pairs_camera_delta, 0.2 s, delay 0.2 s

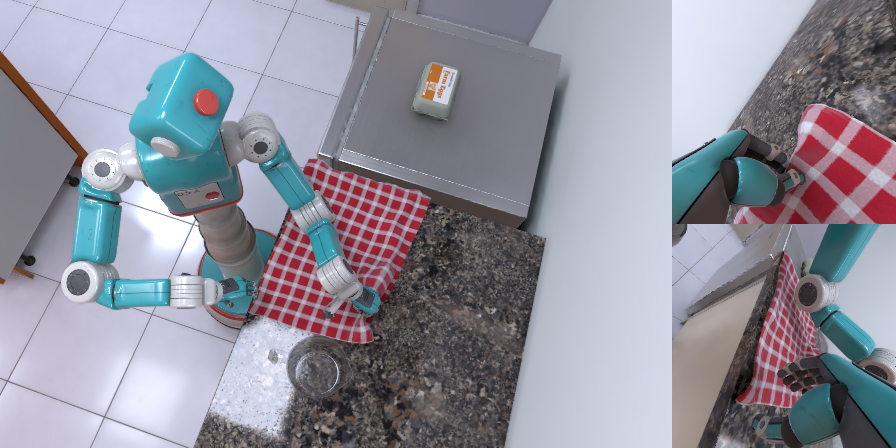R -207 158 1151, 14 56 81, 78 -56 26, 38, tips 10 7 82, 14 55 83, 3 55 83, -8 55 80, -18 56 72. L 64 195 1183, -4 40 91, -93 -36 11, 0, tips 11 -24 82, 14 -34 83, 3 -32 83, -9 -30 81, -18 -31 73. Camera 2122, 3 -36 -93

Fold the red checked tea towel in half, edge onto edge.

R: position x=+0 y=+0 z=+0 thumb thumb_x=+0 thumb_y=+0 thumb_z=+0 index index_x=+0 index_y=+1 index_z=+0 middle middle_x=-1 middle_y=+0 middle_z=+0 ring ring_x=+0 ring_y=+0 ring_z=+0 little little_x=+0 little_y=+0 little_z=+0 | L: position x=+12 y=-5 z=+21 rotation rx=+0.1 ry=-1.1 rz=-2.6 thumb thumb_x=+5 thumb_y=-36 thumb_z=-27 index index_x=-3 index_y=+24 index_z=-15 middle middle_x=+1 middle_y=+13 middle_z=-8 ring ring_x=+1 ring_y=+1 ring_z=+0 little little_x=+0 little_y=+0 little_z=+0
